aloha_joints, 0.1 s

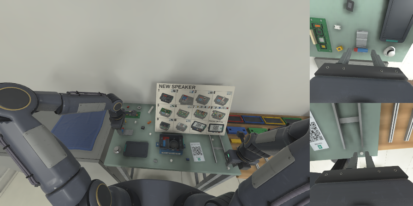R joints -18 17 -57 133 -5 25 -32, 269 -353 42, 0 0 -100, 0 -100 0, 23. L joints 28 35 34 111 -52 54 -52, 429 223 51, 0 0 -100, -100 1 0, 60. Torso joints 532. Base. Camera 52 5 695, 68 4 -73, 7 -100 0
[0.481, 0.616, 0.600, 1.929, -0.901, 0.934, -0.900, 0.54, -0.322, 0.296, -0.990, 2.324, -0.082, 0.444, -0.551, 0.21, 0.532, 0.000, 0.000, 0.000]

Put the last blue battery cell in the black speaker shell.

[0.482, 0.619, 0.597, 1.925, -0.904, 0.933, -0.902, 0.54, -0.321, 0.297, -0.989, 2.325, -0.081, 0.443, -0.552, 0.21, 0.532, 0.000, 0.000, 0.000]
